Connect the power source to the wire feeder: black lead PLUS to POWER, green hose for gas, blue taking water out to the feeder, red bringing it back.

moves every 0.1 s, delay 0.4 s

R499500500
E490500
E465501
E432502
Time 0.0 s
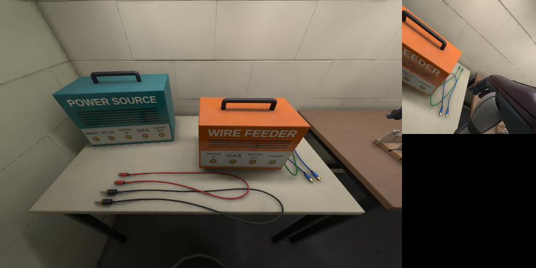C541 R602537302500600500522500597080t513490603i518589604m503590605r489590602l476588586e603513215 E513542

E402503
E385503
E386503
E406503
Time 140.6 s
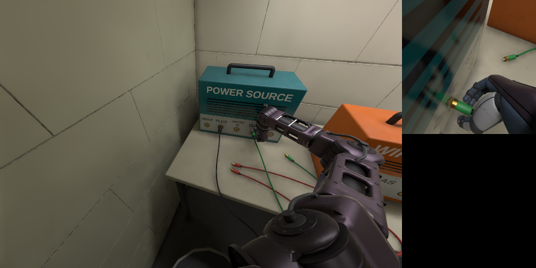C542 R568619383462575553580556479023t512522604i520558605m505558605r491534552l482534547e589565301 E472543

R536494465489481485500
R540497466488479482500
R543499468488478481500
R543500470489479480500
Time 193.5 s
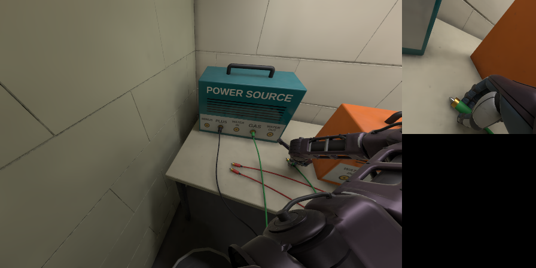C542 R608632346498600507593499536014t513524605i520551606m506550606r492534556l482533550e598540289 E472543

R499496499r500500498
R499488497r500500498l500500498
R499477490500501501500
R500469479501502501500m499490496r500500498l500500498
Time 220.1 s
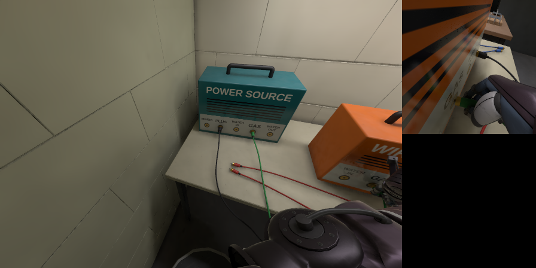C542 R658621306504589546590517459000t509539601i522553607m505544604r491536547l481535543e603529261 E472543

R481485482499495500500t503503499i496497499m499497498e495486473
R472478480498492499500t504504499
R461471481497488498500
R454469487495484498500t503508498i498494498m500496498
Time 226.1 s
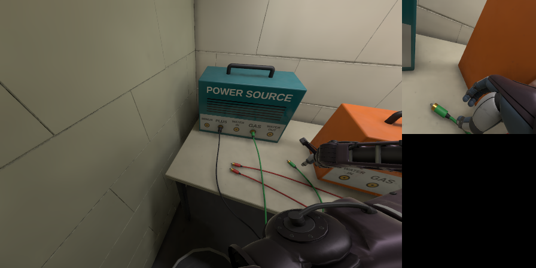C542 R610616335490597523591500541024t512520604i520558605m506558605r492534555l482533550e601526269 E472543

R497516504m500503501
R498509501
R499503500
hold
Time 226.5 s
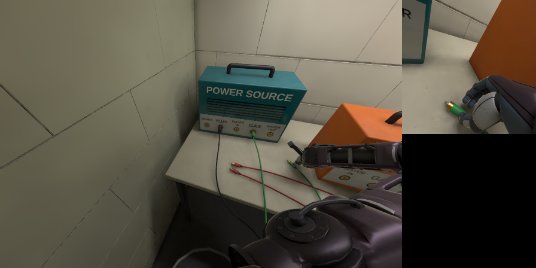C542 R608629343490597521590500543017t513525604i519555605m505555605r492534555l482533550e602535278 E472543

hold
Rt500506500i500494500m500496501
hold
Ri500494500m500495501
R499500500t500505500i500493500m500494500
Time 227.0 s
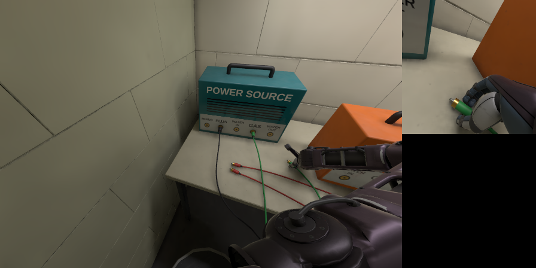C542 R608632343490597521590500544023t513522605i520557606m505557605r492534556l482533550e601539281 E472543

Rt500500499i500498500m500494500
Ri500499499m500494500
Rt500508498i499494498m499498499r500500499
Rt501517495i499491497m499496497r500500498l500500498
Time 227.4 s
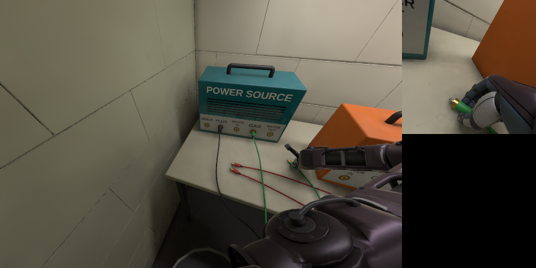C542 R608632343490597521590500544015t513526605i520553606m506554606r492534556l482533550e601539281 E472543

Rt502525491i498488496m499493495r500500497
Rm500491495l501500498
Ri498488496r500500498l501501498
Rt503522492r500500498
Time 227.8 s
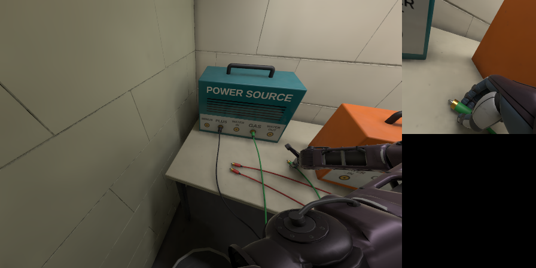C542 R608632343490597521590500544012t513525605i520550606m505549606r492534556l482533550e601539280 E472543

R499495498r500500498l500500498
R499487496r500500498l500500498
R500478489501502501500
R502470478501504501500r500500498l500500498
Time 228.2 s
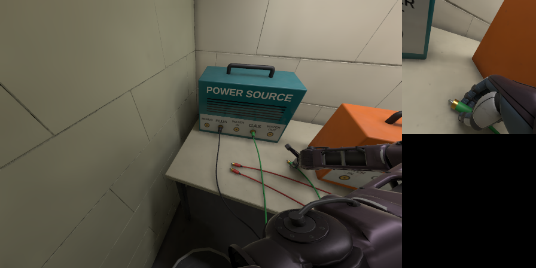C542 R608632343490597521590500544010t512527604i521550606m506550605r492534553l482533548e601539280 E472543

R504465465501505502500
R505464452501507502500t504522491i497488495r500501498l500501498
R509465443501510503500
R513467440501511503500
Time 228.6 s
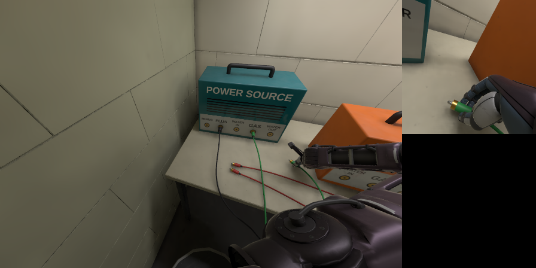C542 R608626340489597522591500542010t512527604i521549606m506550605r492534551l482534545e602535277 E472543

R521473443501514504500
R530480445502517505500m498490496r500501499l500501499
R540488451503520506500
R549495456504522506500
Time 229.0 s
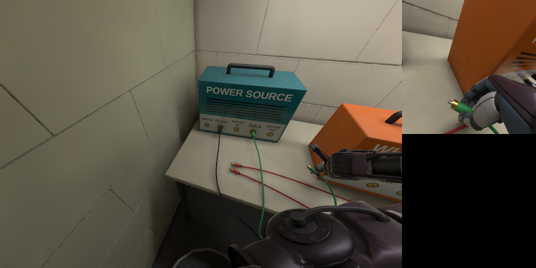C542 R611612321489596525595503532010t512527604i521549606m506550605r492534548l482534543e601520261 E472543

R552502465504522505500
R550509476504520503500e506508507
R544516491503517502500e512516519
R538522505503514502500e516523528
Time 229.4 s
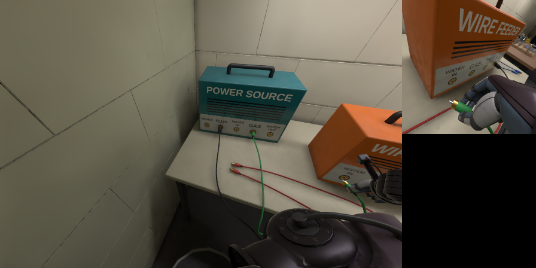C542 R625605299489594532599509507010t512527604i521550606m505550605r492535547l482535543e595510243 E472543

R533525514502511502500e516526532
R528525517502508501500t505522491r499501499e514527533
R520520515501506500500
R513514512501504499500
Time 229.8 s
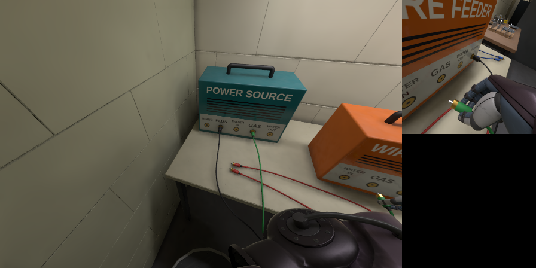C542 R645609291493592540597515482010t512527604i521550606m505550605r492535547l482535543e596513244 E472543

R507507507500503499500
hold
hold
hold
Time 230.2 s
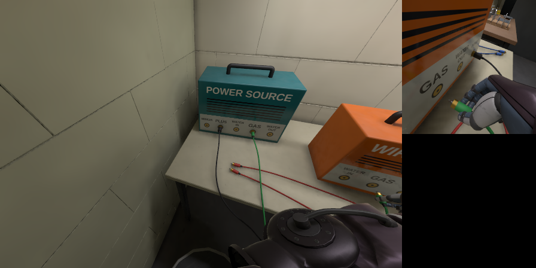C542 R656619297496590543594518472010t513527604i521550606m505550605r491536547l482536542e602523255 E472543

hold
hold
R498500501
hold
hold
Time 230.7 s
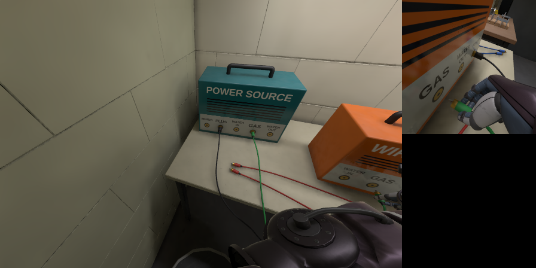C542 R657620298497590543594517470010t514527604i521550606m505550605r491536547l481536542e602525259 E472543

Rt503522492i497486495
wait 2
R501500505500501500500
R503500510
R504501514500501500500
R503500513
R502500509
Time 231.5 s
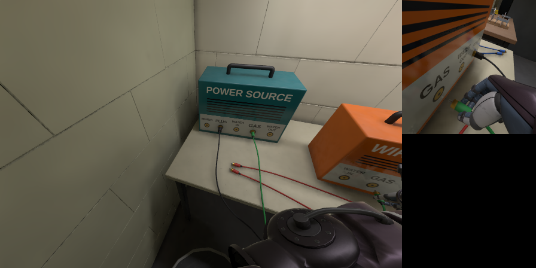C542 R657620298497590543594517470010t513527605i521550606m505549605r491536547l481536542e603525259 E472543

R501499506
hold
hold
R498498502
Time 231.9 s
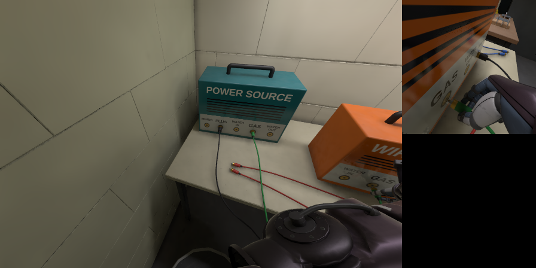C542 R659620303498590543593517469010t513527605i521550606m505549605r491536547l481536542e602526265 E472543

R498497502
R498497502
R499497502
R499499502
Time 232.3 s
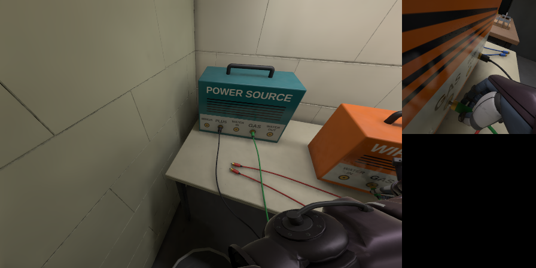C542 R660620304498590543593517468010t512527605i521549606m505549605r491536547l481536542e602527268 E472543

R498500502
hold
R498500502
hold
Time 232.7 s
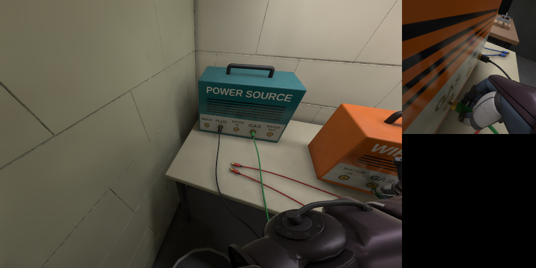C542 R660620304498590543593517468010t512527605i521549606m505549605r491536547l481536542e602526268 E472543

hold
hold
R496500507t507528487i496485493m500489494
R494501512t509542474i495477488m499481488r500500501l501499501
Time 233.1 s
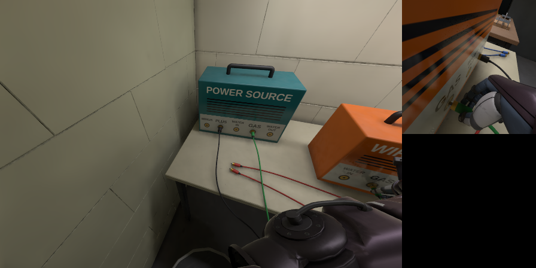C542 R660620304498590543593517468010t511527605i521549606m505549605r491536547l481536542e602526268 E472543

R495502516t511549462i495472483m498476484
R496504518i496471483
R497504520t510548462m498476484
R497504521r500500499
R496504519l500501499
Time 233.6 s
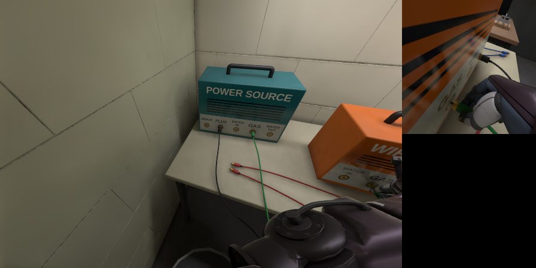C542 R660620305498590543593517468010t511527605i519549606m505549605r491536547l481536542e602526269 E472543

R496504516
R496503508
R495502501
R495502501
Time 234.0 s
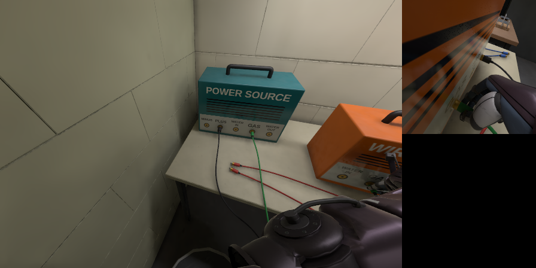C541 R660620309499591542593516467008t510529604i519550606m505550605r491536548l482535543e602527273 E472543

hold
R495501504
hold
hold
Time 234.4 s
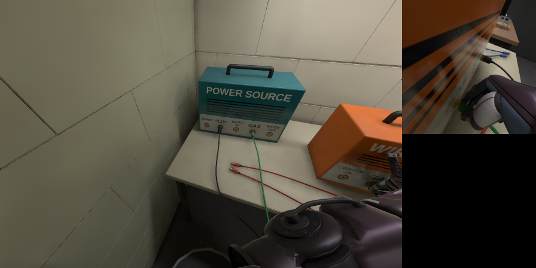C542 R660620308499591542593516467008t510530603i520551606m505551606r491536547l482536542e601527271 E472543

R496501502t509541471i495473486m498477485
R497500500t507536478i495476489m499480488
R497500499t505531483i496479491m499483491
R497499498t504528486i496481492m499485492
Rt503526488i496482493m501487493
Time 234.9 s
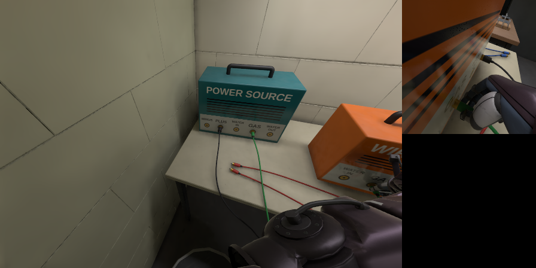C542 R660620307499590543593517468008t511530603i520551606m505551606r491536547l482536542e601526270 E472543

Rt503524489i497483493
Rt502523490i500483494m500488494
Ri498484494m499489494
Rt500522491i498485495m499489495
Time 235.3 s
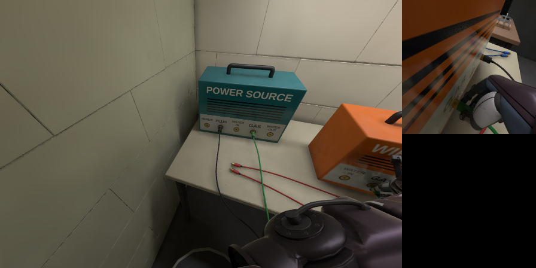C542 R660619306498590543593517468009t511529604i520552606m502550606r491536547l482536542e601526268 E472543

R498500500500500500500t500511497i497492498m500494498
Rt500501500i499500500m501500500
Rt500498500i499502500m500502500
Rt500497499i499504499m500504499
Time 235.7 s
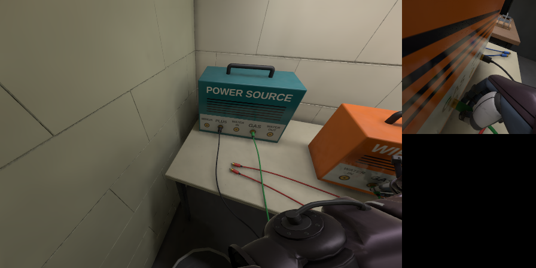C542 R660619306498590543593517468010t512529604i522551606m505551606r491536547l482536542e601526268 E472543

Rt500494499i499507499m500506499r500500501l500499501
Rt500494500i499506499m500505499r500497503l501497503
Rt500497501i500503500m500503500r500498505l500499503
Ri500499500r500499503l500499505
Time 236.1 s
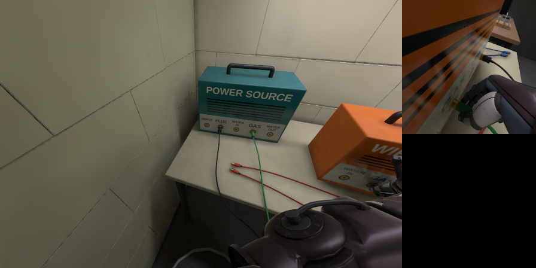C542 R660620306498590543593518468012t512527605i521552607m506552606r491536547l482536542e601526269 E472543

R498496499m500499500r500500502
R497489497500499500500r500500502l501499503
R493484495500496500500l501499502
R487483495500492500500r500500502l500500501
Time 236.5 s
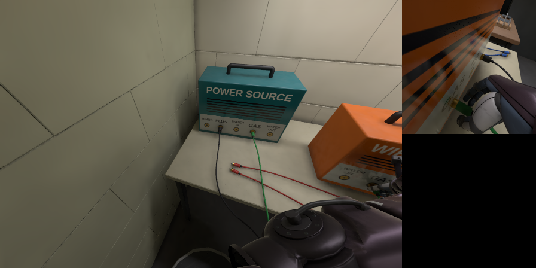C542 R660620306498590543593518468025t512521604i520559606m506558605r491534550l482533545e602526269 E472543

R478485496499486499500r500500502l500500501
R470489498499479499500
R463493499499474499500r500500502
R459496500499471499500
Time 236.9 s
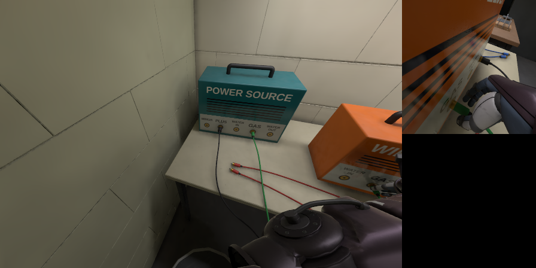C542 R659616305497590543594517470023t512522605i520557606m506557605r491534553l482533549e600523267 E472543

R457497501499469499500
R456497502499469499500
R456497503499469499500
R456497504499469499500
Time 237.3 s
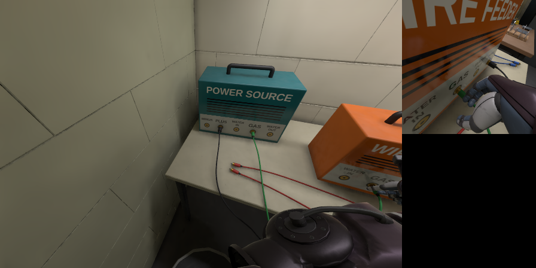C542 R650612304489591540598516492023t512522605i520557606m506557605r492534554l482533550e600518254 E472543

R457497505499469499500
R456497506500468499500
R457497506500469499500
R457497505500469498500
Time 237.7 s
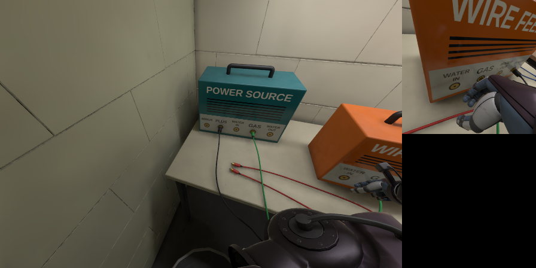C542 R630610304473592529591514539023t512522605i520557606m506557605r492534555l482533550e598517244 E472543

R457498506500469498500
R456498506501469499500
R455497506501469499500
R455497505501469499500
